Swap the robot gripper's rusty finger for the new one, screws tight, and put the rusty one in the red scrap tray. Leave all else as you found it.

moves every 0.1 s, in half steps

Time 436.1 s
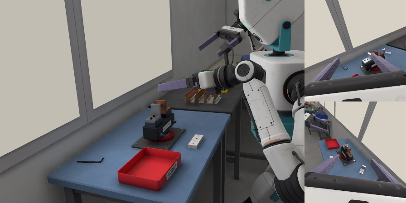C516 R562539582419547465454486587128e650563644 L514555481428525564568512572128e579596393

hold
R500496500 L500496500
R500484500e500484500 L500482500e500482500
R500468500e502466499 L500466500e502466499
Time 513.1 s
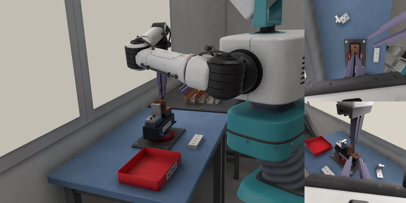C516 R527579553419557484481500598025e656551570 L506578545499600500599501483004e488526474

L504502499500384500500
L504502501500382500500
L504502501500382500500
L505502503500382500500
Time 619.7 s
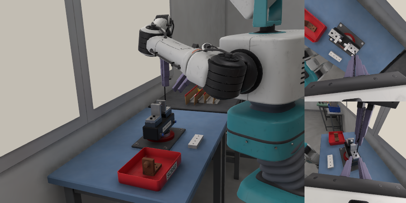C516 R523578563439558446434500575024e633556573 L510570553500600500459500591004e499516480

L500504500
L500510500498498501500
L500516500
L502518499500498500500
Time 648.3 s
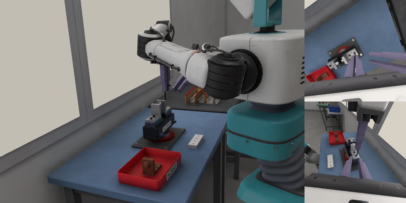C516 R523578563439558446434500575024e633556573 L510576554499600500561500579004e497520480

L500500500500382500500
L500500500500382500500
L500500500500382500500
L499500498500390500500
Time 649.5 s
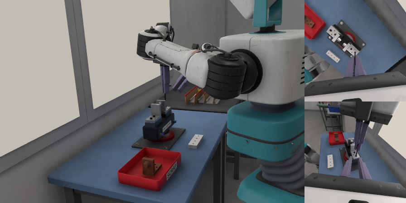C516 R523578563439558446434500575024e633556573 L510578553500600500453500588004e497519480

L501502496500610500500
L501502496500612500500
L499502496500612500500
L498502494500612500500
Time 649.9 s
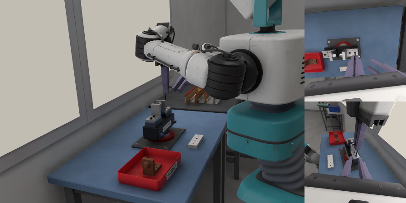C516 R523578563439558446434500575024e633556573 L510578552499600500543500590004e496520479

L496502495500612500500
L497502497497612499500
L495502497497612499500
L495502497500612500500
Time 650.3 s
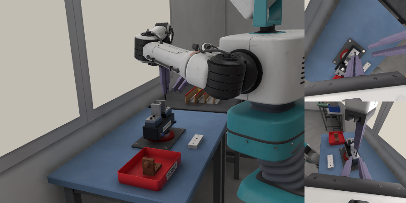C516 R523578563439558446434500575024e633556573 L509578552500600500596500528004e495521479

L496502499500610500500
L496502499500610500500
L496502501498612501500
L496502501498612501500
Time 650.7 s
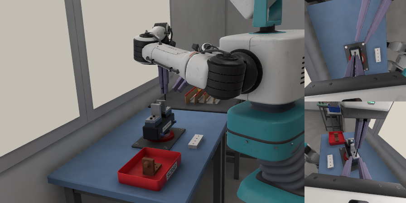C516 R523578563439558446434500575024e633556573 L508578552500600500585500447004e494522479

L497502503500612500500
L497502503500612500500
L497502505500612500500
L499502504498612501500
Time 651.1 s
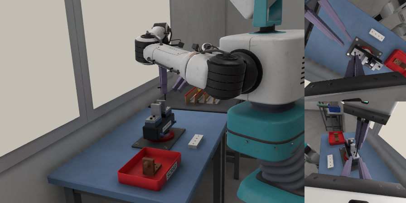C516 R523578563439558446434500575024e633556573 L508578553500600500527500404004e495523480

L499502504500612500500
L501502504500612500500
L501502504500612500500
L503502503500612500500
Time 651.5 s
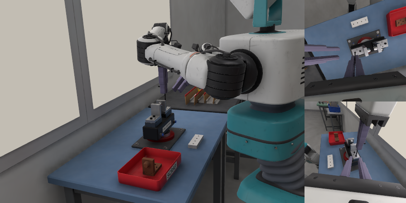C516 R523578563439558446434500575024e633556573 L508578554500600499438500422004e497523481

L503502503500612500500
L505500503500604500500
L503494501500566500500
L502486499500516500500
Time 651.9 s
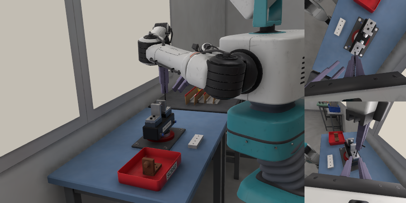C516 R523579563439558446434500575024e633556573 L509578554500600499402500480004e498523481

L498486492500456500500
L495494485500408500500
L496500489500388500500
L499500496500386500500
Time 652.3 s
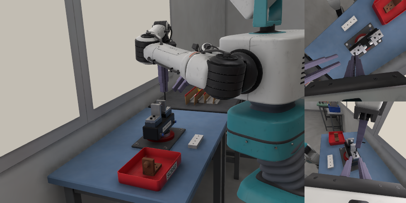C516 R523578563439558446434500575024e633556573 L508576552500600500427500432004e495522479

L500500500498386501500
L500500500500384500500
L500500500500384500500
L500500500500386500500
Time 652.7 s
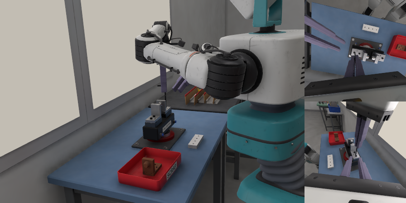C516 R523578563439558446434500575024e633556573 L508576552500600499505499400004e496522479

L500500500500386500500
L500500500502394499500
L500502500502434499500
L500508500500476500500
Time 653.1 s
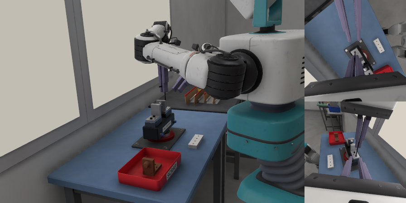C516 R523578563439558446434500575024e633556573 L508577552501600500569500427004e495521479

L500510500
L500508500
L500506500
hold
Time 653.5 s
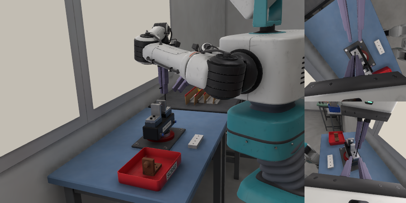C516 R523578563439558446434500575024e633556573 L508578552500600500570500429004e495522479

hold
L500502500500508500500
L500502500500518500500
L498502501500538500500
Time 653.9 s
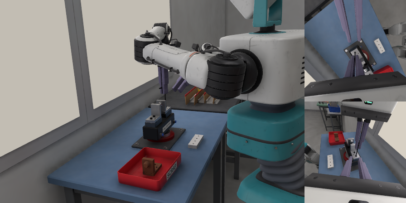C516 R523578563439558446434500575024e633556573 L508578552500600500565500424004e495522479

L499500503498558501500
L499500503498566501500
L499500503500566500500
L499500503500566500500
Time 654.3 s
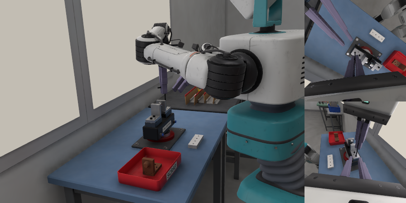C516 R523578563439558446434500575024e633556573 L508578553500600499525499403004e496523480

L499500503500566500500
L501500502500566500500
L501500502500566500500
L501500502500568500500
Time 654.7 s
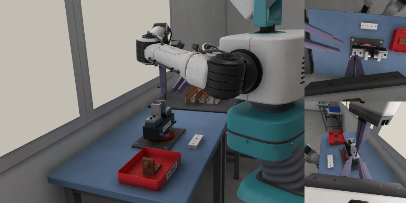C516 R523578563439558446434500575024e633556573 L508578553500600499476500403004e496523480

L501500502500564500500
L501500502498540501500
L500500500498516501500
hold
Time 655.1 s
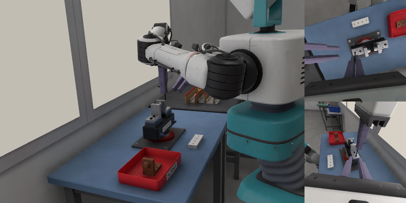C516 R523578563439558446434500575024e633556573 L508578554500600499449499414004e497523481

L500500500500504500500
hold
L500500500498500501500
L499500498498486501500
L499498498500472500500
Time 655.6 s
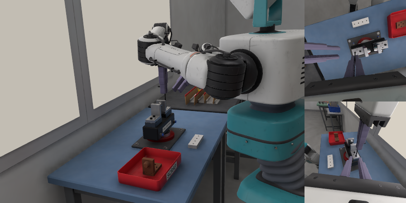C516 R523578563439558446434500575024e633556573 L508578553500600499452499412004e497523481

L499492498500478500500
L500484500500490500500
L500476500
L500472500
